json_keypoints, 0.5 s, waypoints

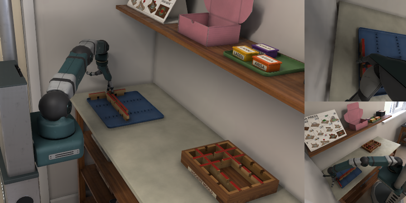R 437 612 71, -42 44 -79, 63 -48 -61, 96, tips 15 -36 106, 25 116 120, 4 149 106. Base. Camera -215 -1279 908, 42 80 -42, 89 -45 5
{"arm": {"points": [487.6, 559.6, 166.5, 400.0, 640.3, 106.7, 473.4, 584.5, 36.3], "thumb": [14.9, -36.1, 106.4], "index": [25.5, 115.8, 119.8], "middle": [4.0, 149.4, 105.9]}, "base": [0.0, 0.0, 0.000]}

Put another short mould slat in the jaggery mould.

{"arm": {"points": [487.4, 558.6, 161.4, 394.9, 633.2, 101.1, 472.5, 582.9, 31.2], "thumb": [14.8, -36.5, 105.9], "index": [21.5, 129.8, 107.8], "middle": [4.0, 131.4, 110.9]}}
